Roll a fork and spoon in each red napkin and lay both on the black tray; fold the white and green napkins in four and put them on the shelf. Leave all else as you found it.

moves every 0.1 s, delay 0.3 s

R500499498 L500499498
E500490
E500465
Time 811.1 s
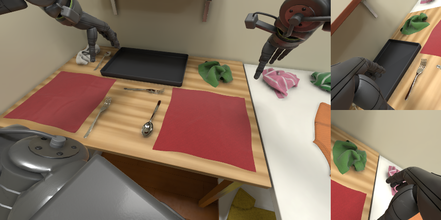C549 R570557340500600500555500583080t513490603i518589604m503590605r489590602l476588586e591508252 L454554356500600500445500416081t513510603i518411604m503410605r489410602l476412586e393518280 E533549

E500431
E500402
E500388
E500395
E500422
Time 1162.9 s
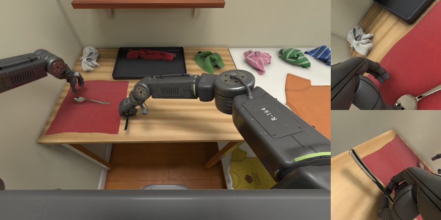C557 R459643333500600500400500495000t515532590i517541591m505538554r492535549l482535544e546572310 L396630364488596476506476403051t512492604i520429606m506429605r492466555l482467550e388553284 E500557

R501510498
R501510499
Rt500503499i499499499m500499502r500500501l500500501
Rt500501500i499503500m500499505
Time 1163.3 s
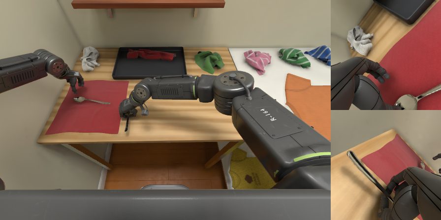C557 R459644333500600499400500495000t515533590i517541591m505538554r492535549l482535544e546573309 L396630364488596476506476403051t512492604i520429606m506429605r492466555l482467550e388553284 E500557

Rt500499501i499506501m500500505r500499505l500499505
R501499499i499505501m500500503r500500504l500499503
Rm500500502
Rt500497500i499503500m500500502r500500502l500500501
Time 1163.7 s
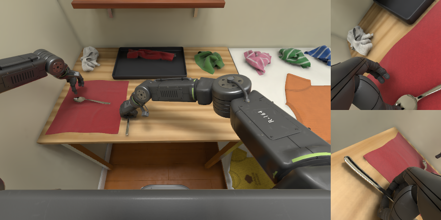C557 R459647333500600499400500495000t515533590i516543591m505537558r492535550l482534545e546575309 L396630364488596476506476403051t512492604i520429606m506429605r492466555l482467550e388553284 E500557

Rt500496500i500504500
Ri500503500m500500502l500500501
Rr500499501l501499502
Rt500498500i500502500
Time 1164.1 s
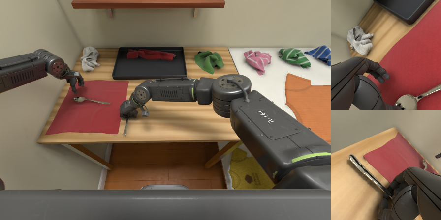C557 R459647333500600499400500495000t515530590i515549592m505537561r492535554l482534548e545575309 L396630364488596476506476403051t512492604i520429606m506429605r492466555l482467550e388553284 E500557

Rt500496500i499504499
hold
hold
Rt500498500i500502500
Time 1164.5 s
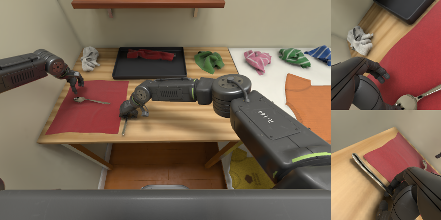C557 R459647333500600500400500495005t515527590i515552592m505537562r492534555l482533550e545575309 L396630364488596476506476403051t512492604i520429606m506429605r492466555l482467550e388553284 E500557

Rt500498500i500502500
R501499499
R501499501
R500499504
R500499507i500499500e495509496
R500499509e494511495
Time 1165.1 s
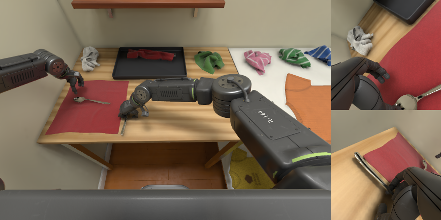C557 R459647333500600500400500495011t515523590i515556591m505537562r492534555l482532550e545575309 L396630364488596476506476403051t512492604i520429606m506429605r492466555l482467550e388553284 E500557

R501500510e494512494
R501500508
R500500505
hold
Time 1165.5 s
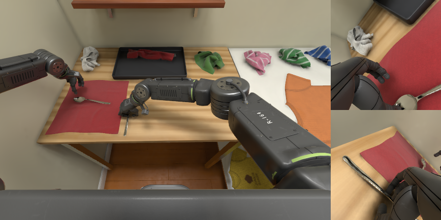C557 R459647336500600499400500495010t515523590i515556591m505537562r492534555l482532550e544578307 L396630364488596476506476403051t512492604i520429606m506429605r492466555l482467550e388553284 E500557

R501499500
hold
hold
Rt500505500i500495500
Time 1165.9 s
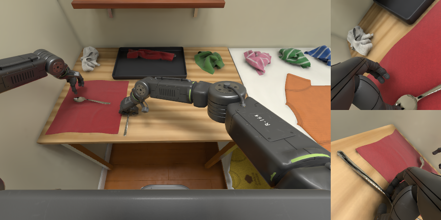C557 R459647338500600499400500495010t515523590i515556591m505537562r492534555l482532550e543579307 L396630364488596476506476403051t512492604i520429606m506429605r492466555l482467550e388553284 E500557

hold
Ri501495500
Ri501495500
Rt500501500i501495500
Rt500501500i500495500
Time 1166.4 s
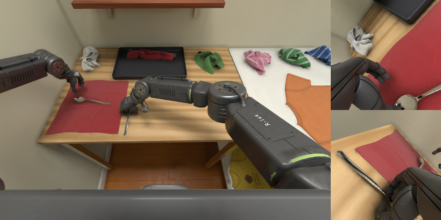C557 R459647338500600499400500495005t515527590i515552592m505537562r492534555l482532550e543579307 L396630364488596476506476403051t512492604i520429606m506429605r492466555l482467550e388553284 E500557

Rt500503500i500495500
Rt500504500i500495500
Rt500504500
Rt500501499i500498499l500500499
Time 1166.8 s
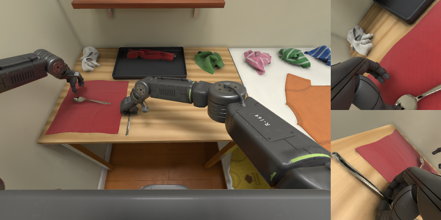C557 R459647338500600500400500495000t515529590i516546592m505537562r492534555l482532550e543579307 L396630364488596476506476403051t512492604i520429606m506429605r492466555l482467550e388553284 E500557

Rt500504498i501495497m500500498r500500498l500500498
Rm500500497
Rr500500497l501500498
Rt501504499m500500497l501500498
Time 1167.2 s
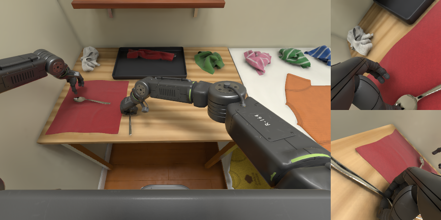C557 R459647338500600500400500495000t515531590i516543592m505537562r492534555l482533550e543579307 L396630364488596476506476403051t512492604i520429606m506429605r492466555l482467550e388553284 E500557

Rr500500498
Rm500500497r500500498l500500498
Rr500500498l500500498
Rm500500497r500500498
Rl500501499
Rm500501498r499501499
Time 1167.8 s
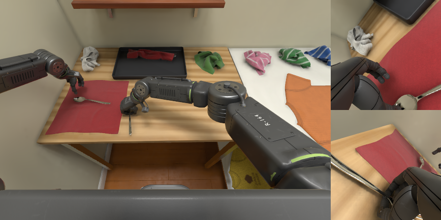C557 R459647338500600500400500495000t515533590i516541591m506537556r492534550l483533546e543579307 L396630364488596476506476403051t512492604i520429606m506429605r492466555l482467550e388553284 E500557

R501498499l500501499
R501496499l500501499
R501494499r500501499e501504498
R501492499e501505498
R501491499r500501499
R501490499
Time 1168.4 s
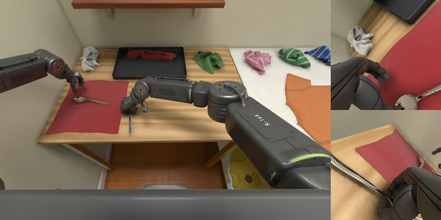C557 R459646338500600499400500495000t515533590i516541591m506538554r491534549l482534544e543578307 L396630364488596476506476403051t512492604i520429606m506429605r492466555l482467550e388553284 E500557

R501491498t500503499i500498499m500500501
R501492499t500502499m500499502r500500501l500500501
Rr500500502
Rm500499502l500500502
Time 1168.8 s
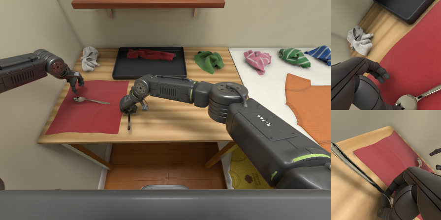C557 R459643338500600500400500495000t515533590i516541591m506538554r492535548l482534544e544579307 L396630364488596476506476403051t512492604i520429606m506429605r492466555l482467550e388553284 E500557

R501498498
hold
Rr500499501
hold
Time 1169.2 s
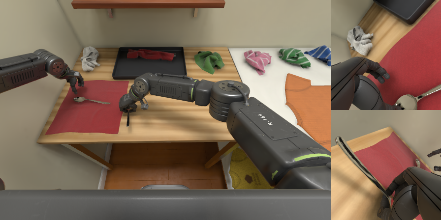C557 R459642338500600500400500495000t514533590i516542591m506536556r492535550l482534545e545578307 L396630364488596476506476403051t512492604i520429606m506429605r492466555l482467550e388553284 E500557

Li500499500
Lt500504501i500495501m499497501r500500503l500500501
Lt500511500i499488500m499491501r499499522l501502512
Lt501515499i498487499m498485500r498478543l499493531
Lt501514498i498488498m498485499r497451542l496466539
Li499492498r499450524l493445523
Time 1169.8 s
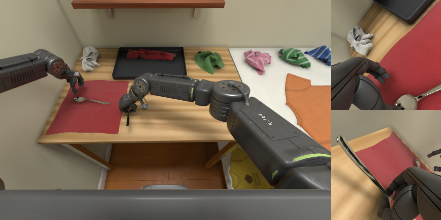C557 R459642338500600500400500495000t514533590i516542591m506536557r492534551l482534546e545578307 L396630364488596476506476403053t512493605i520428606m505429605r492466556l482467550e388553284 E500557

Lr500469506l495453505
Lm500498500r500486499l499479496
Lr500492499l500494497
Ll500496498
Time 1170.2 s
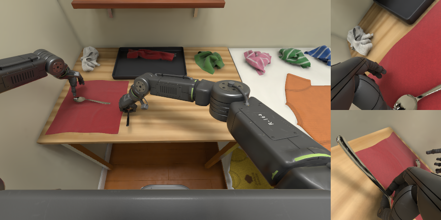C557 R459642338500600500400500495000t514533590i516542591m506536557r492534551l482534546e545578307 L396630364488596476506476403081t513510603i518412604m503412605r489421603l477428591e388553284 E500557

R502499499 L502498498
R504500500500503501500 L504497497501500499500
R507500501500506501500 L507496496503500498500
R510501502501509500500 L510495495505500497500
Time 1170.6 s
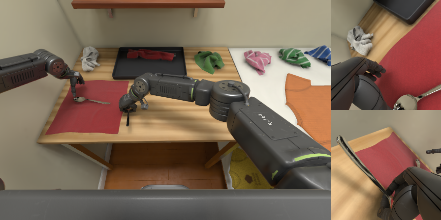C557 R459642338500600500400500495000t514533590i516542591m506536557r492534551l482534546e545578307 L396630364488596476506476403081t513510603i518411604m503410605r490411602l477413586e388553284 E500557

R512501502501511500500 L513495494506501496500
R514502502501512500500 L514495493507501496500
R515501503500513500500 L515495493507501496500
R515501503500513500500 L515495493506501496500
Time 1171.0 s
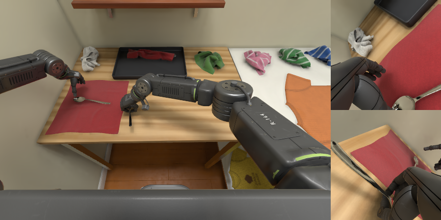C557 R461642339500600500400500503000t514533590i516542591m506536557r492534551l482534546e549578308 L398629364490597479505480402081t513511603i518411604m503410605r490410602l477412586e386553281 E500557

R516500503500513500500 L516496493505501496500
R517500503500514501500 L516497493504500496500
R519500503500515500500 L518498494504500496500
R521500504500516500500e517495501 L519499494504500496500
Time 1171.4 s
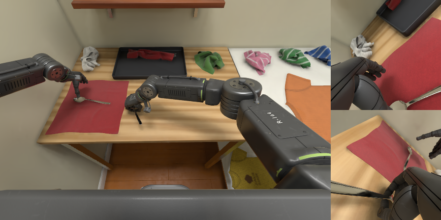C557 R465643340500600500401500516000t514533590i516542591m506536557r492534551l482534546e553577308 L403627362494599486503487401081t513511603i518411604m503410605r490410602l477412586e384553278 E500557

R523500504500516500500 L521499494503501496500
R524499504500516500500 L521499494503501496500
R524499504500516500500 L521499495502501497500e501498502
R522499504500515500500 L520499495502500497500
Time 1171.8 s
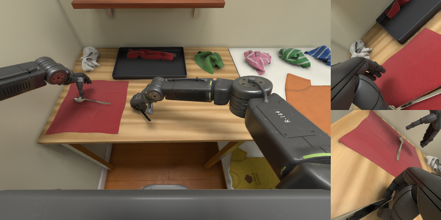C557 R472644342500600500407500535000t514533590i516542591m506536557r492534551l482534546e561575309 L409627360499600492503492400081t513511603i518411604m503410605r490410602l477412586e383553276 E500557

R520500503500514500500 L518499495502500497500
R517500502500511500500 L515499496
R513500501500509500500 L511499496
R508499500 L507499498501500499500
